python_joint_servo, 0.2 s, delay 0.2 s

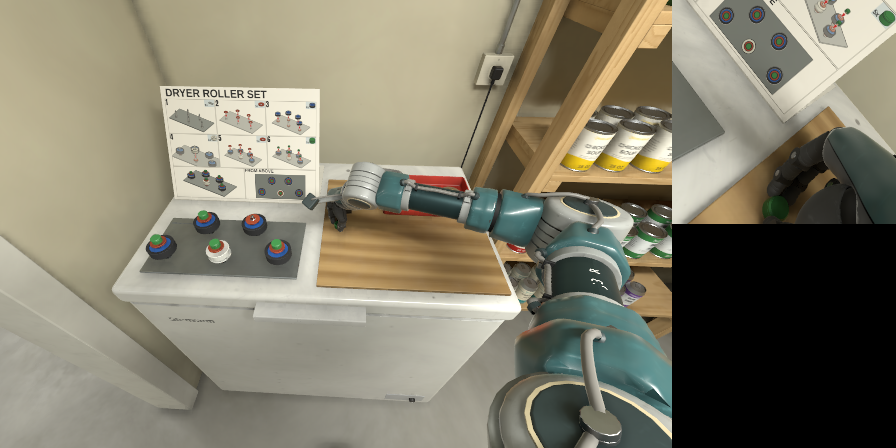R joints 61 62 -72 103 45 -62 57, 582 -273 25, 0 0 -100, 99 -14 0, 15, tips 15 31 124, 24 61 125, 7 62 125, -10 41 65, -21 39 59. Torso joints 680. Base. Head -26 46. Camera 125 -41 553, 62 -31 -72, -45 -90 0
arm.servo_j([1.066, 1.090, -1.255, 1.805, 0.786, -1.080, 0.989])
arm.gripper.move(0.015)
arm.move_thumb(0.015, 0.031, 0.124)
arm.move_index(0.024, 0.061, 0.125)
arm.move_middle(0.007, 0.062, 0.125)
arm.move_ring(-0.010, 0.041, 0.065)
arm.move_little(-0.021, 0.039, 0.059)
torso.move(0.680)
base.move(0.000, 0.000, 0.000)
head.move(-0.461, 0.801)

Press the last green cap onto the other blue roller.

arm.gripper.move(0.000)
arm.move_thumb(0.017, 0.047, 0.119)
arm.move_index(0.022, 0.053, 0.123)
arm.move_middle(0.005, 0.054, 0.122)
arm.move_ring(-0.010, 0.041, 0.061)
arm.move_little(-0.020, 0.040, 0.055)
